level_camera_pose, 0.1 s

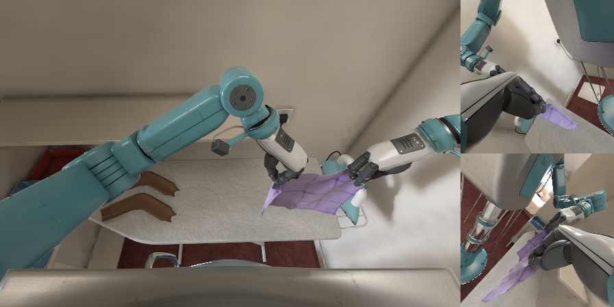R 287 406 219, -15 99 0, -99 -15 -7, 0, tips 15 41 125, 22 49 125, 4 48 126. L 108 405 221, 1 100 -1, -92 1 38, 0, tips 15 -41 124, 21 -49 125, 6 -48 126. Base. Head 0 54. Camera 1698, 0 81 58, 100 0 0
R572601305485599500401485493000t500500500i500500500m500500500 L527601305501600499408501538000t500500500i500500500m500500500 B500500500 E500500

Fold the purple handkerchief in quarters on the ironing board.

R572601305485599499401485493000t505534483i496479488m501488493 L527601305501600500408501539000t504470485i496522488m500512493
